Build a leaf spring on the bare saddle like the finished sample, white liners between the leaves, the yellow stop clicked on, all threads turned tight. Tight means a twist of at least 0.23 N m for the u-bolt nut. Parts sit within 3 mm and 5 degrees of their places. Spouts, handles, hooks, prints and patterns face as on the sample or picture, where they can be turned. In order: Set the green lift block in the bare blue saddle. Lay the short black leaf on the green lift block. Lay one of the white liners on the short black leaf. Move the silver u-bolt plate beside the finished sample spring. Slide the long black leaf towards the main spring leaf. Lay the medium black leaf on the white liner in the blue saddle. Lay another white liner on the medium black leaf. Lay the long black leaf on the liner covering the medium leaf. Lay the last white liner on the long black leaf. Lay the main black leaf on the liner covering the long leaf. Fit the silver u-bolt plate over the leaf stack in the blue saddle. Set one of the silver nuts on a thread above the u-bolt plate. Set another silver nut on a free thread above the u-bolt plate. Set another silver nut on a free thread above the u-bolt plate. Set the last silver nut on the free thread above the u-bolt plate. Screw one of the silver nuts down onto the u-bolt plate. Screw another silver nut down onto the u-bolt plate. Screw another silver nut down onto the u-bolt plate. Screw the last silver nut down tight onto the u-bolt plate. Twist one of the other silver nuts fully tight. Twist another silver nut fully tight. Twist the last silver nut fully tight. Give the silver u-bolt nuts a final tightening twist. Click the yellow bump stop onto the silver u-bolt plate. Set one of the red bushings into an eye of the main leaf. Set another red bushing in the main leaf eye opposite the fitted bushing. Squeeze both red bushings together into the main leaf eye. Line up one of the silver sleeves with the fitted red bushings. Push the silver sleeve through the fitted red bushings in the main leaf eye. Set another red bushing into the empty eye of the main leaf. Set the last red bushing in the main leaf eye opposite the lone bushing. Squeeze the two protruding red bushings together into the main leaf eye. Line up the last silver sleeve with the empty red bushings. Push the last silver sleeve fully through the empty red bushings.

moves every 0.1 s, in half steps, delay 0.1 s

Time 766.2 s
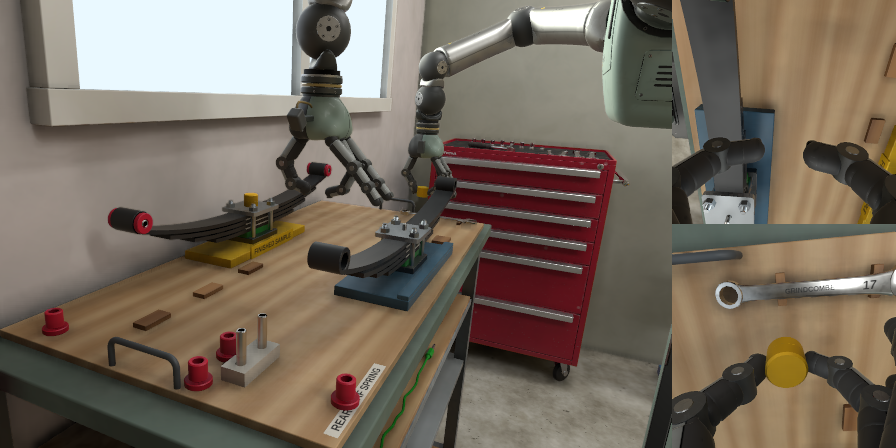C515 R557552579500600500591500458022t500481644i523579645m500521646r477586641e621447598 L492536438501600500409501541026t500522629i523398629m500479631r477398629e521439374

R496426478
R493444466
R488464446r500496502
R483482431
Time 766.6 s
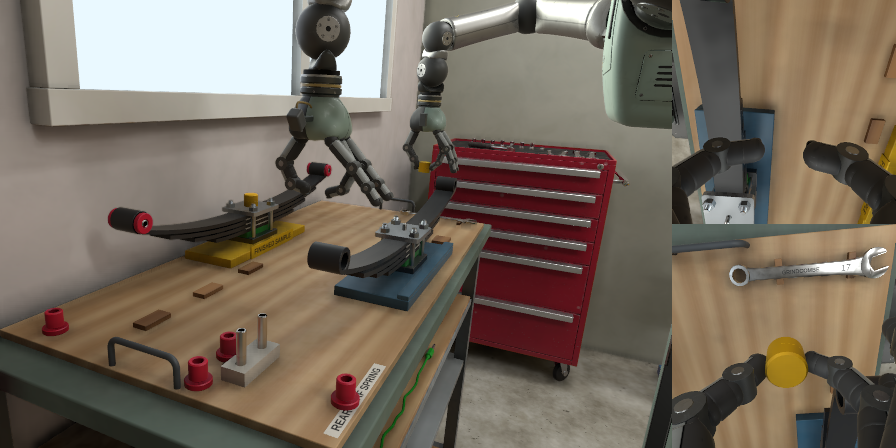C515 R556538573500600500591500458022t500481644i523578645m500521646r477581643e619441596 L492536437501600500409501541026t500522629i523398629m500479631r477398629e521439374

R479496417
R480504408e433482465
R479508406e431476459
R480506408e432486457
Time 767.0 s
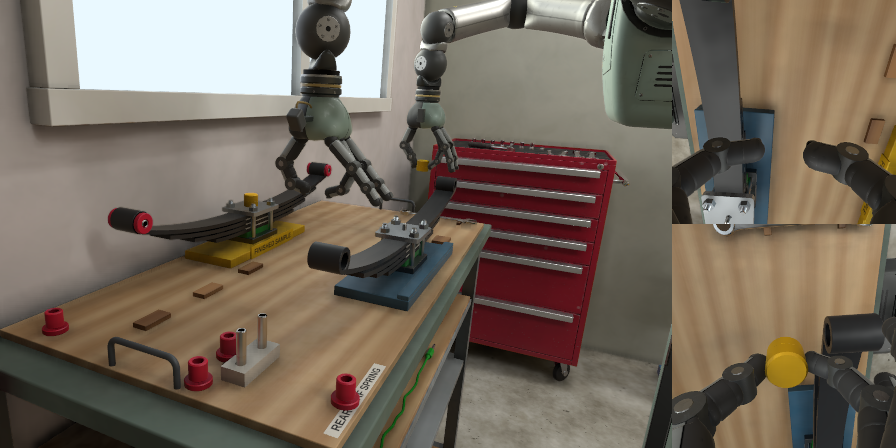C515 R551538554501600500591500458022t500481644i523578645m500521646r477578645e606438589 L492536438501600500409501542026t500522629i523398629m500479631r477398629e521439374

R480506410e434500458
R480506408e435506455
R480508410e435510449
R480508408e438506447
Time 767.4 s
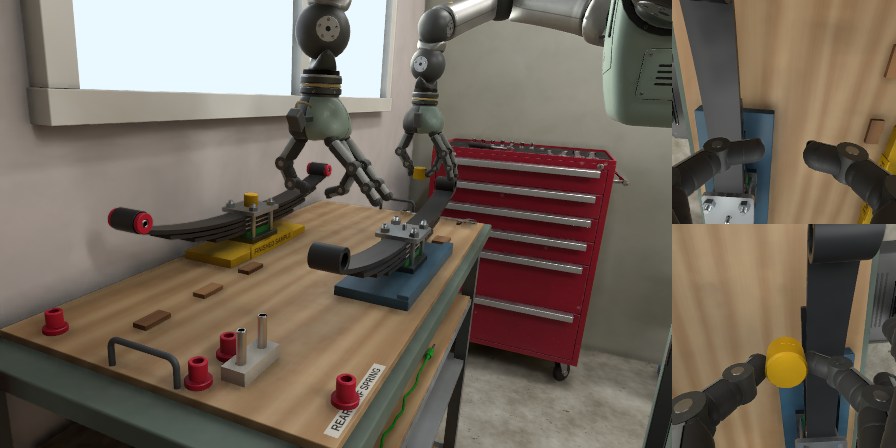C515 R546539534501600500591499458022t500481644i523578645m500521646r477578645e592438579 L492536437501600500409501541026t500522629i523398629m500479631r477398629e521439374

R480506408
R480506408
R480506410
R480506410
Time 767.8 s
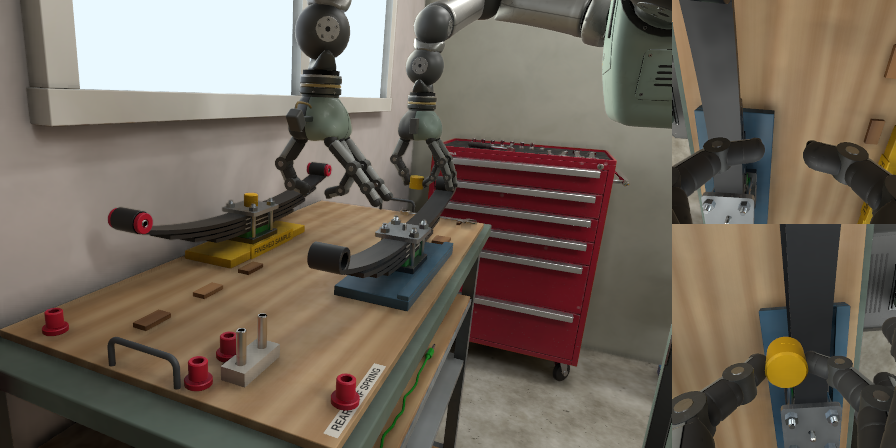C515 R541541513501600500591499458022t500481644i523578645m500521646r477578645e579440565 L492536437501600500409501541026t500522629i523398629m500479631r477398629e521439374

R481506412
R480506408
R480508410
R482508414e466510421
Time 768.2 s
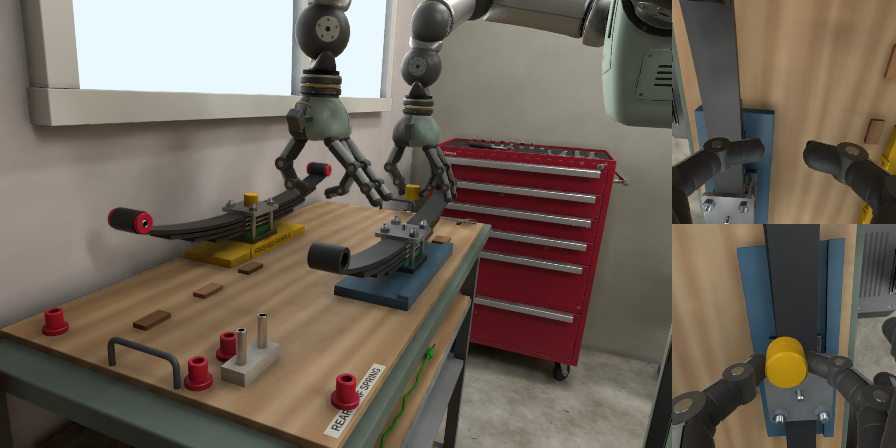C515 R536543493501600500591499458022t500481644i523578645m500521646r477578645e569443549 L492536437501600500409501542026t500522629i523398629m500479631r477398629e521439374

R486516427
R490522445
R496516471
hold
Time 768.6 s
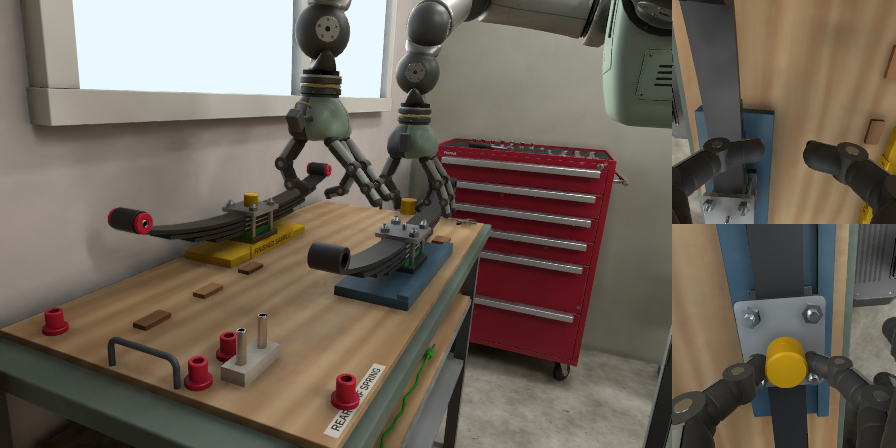C515 R532547478501600500591499458022t500481644i523578645m500521646r477578645e564446537 L492536437501600500409500542026t500522629i523398629m500479631r477398629e521439374

hold
R503498503
hold
hold
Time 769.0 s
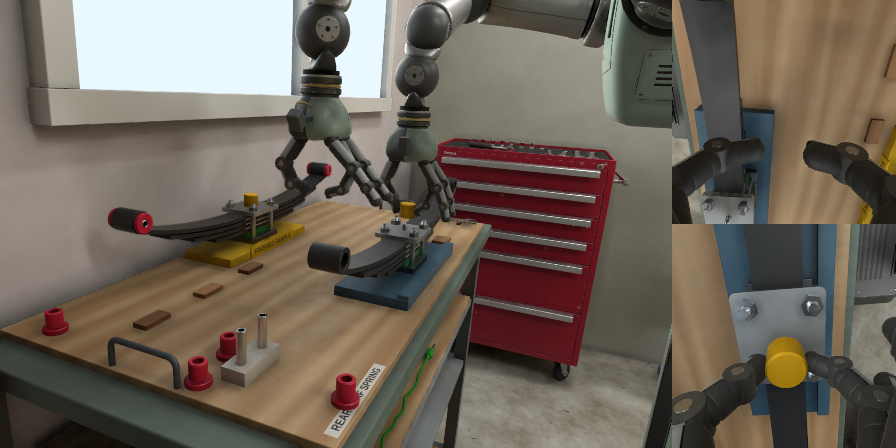C515 R532547478501600500591499458022t500481644i523578645m500521646r477578645e564446537 L492536437501600500409501542026t500522629i523398629m500479631r477398629e521439374

R503502501
R501506502499502498500
R499510503
R499512503498502496500
